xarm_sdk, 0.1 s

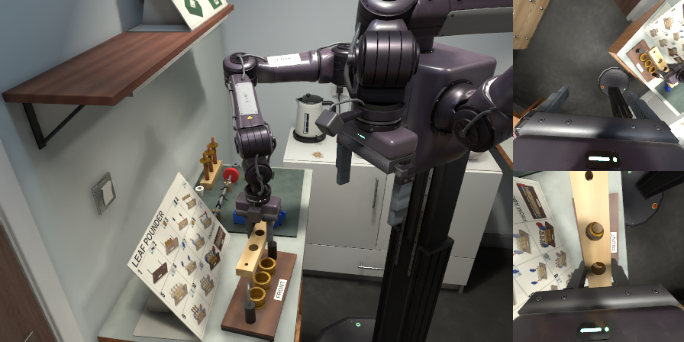R 438 -78 214, 0 0 -100, -74 68 0, 42. L 432 301 574, 0 0 -100, 0 -100 0, 110. Base. Camera 796 682 930, -36 -77 -52, -89 45 -4
right.set_servo_cartesian([438.1, -78.4, 214.0, 179.8, 0.0, -132.6])
right.set_gripper_position(328)
left.set_servo_cartesian([432.1, 300.9, 574.1, 179.9, 0.1, 0.0])
left.set_gripper_position(850)
base.move(0.0, 0.0, 0.0)

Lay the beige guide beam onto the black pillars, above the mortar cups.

right.set_servo_cartesian([441.8, -69.8, 210.4, 179.8, -0.1, -132.1])
right.set_gripper_position(267)
left.set_servo_cartesian([431.8, 300.4, 574.3, 180.0, 0.1, 0.0])
